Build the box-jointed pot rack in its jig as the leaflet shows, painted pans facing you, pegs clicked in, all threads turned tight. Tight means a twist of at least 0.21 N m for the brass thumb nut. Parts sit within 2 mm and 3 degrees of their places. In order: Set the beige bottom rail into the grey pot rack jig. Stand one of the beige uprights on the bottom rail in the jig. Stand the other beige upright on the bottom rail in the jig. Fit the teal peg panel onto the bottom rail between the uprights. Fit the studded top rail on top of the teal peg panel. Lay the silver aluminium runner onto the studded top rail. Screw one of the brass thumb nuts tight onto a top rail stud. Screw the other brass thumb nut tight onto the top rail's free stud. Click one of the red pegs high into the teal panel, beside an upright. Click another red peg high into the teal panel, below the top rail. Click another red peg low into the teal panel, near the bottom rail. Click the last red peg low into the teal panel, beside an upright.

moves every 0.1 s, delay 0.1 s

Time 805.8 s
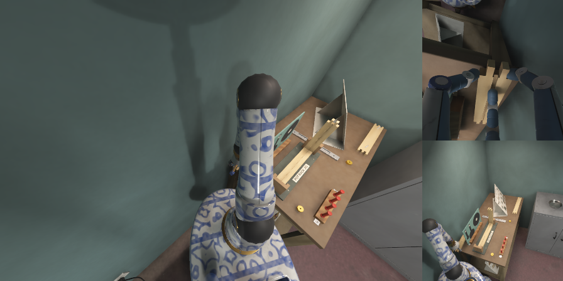C551 R540686350512597519454489588040t500468647i528517647m483510643e526546317

R494507494499500501500t500507498i493492497
R497505498t500502499i498497499
Rt500499500i501500500
Rt500499500i501501500m499501501
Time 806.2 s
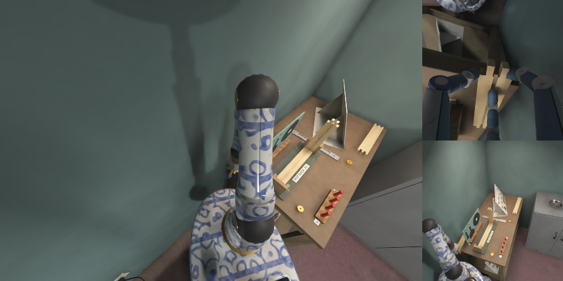C551 R537688347511598518454489588041t500467647i528517647m483510642e525547319

Rt500498500i502501500m498501501
Rt500498500i502501500m497502501
Rt500495500i505502500m491505502
Rt500493500i507503500m482510504
Ri505502500m479512504
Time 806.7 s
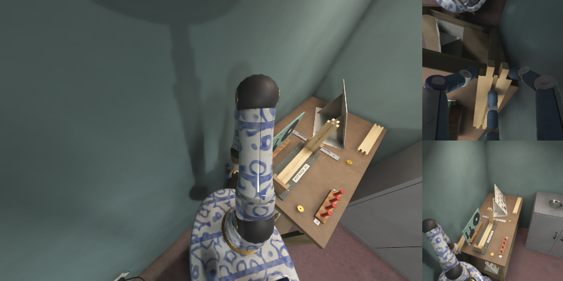C551 R537688347511598518454489588047t500464647i531519647m481511642e525547319

Ri502501499m479512503
Rm484509502
Rm489506501
Rt500500499m502499500
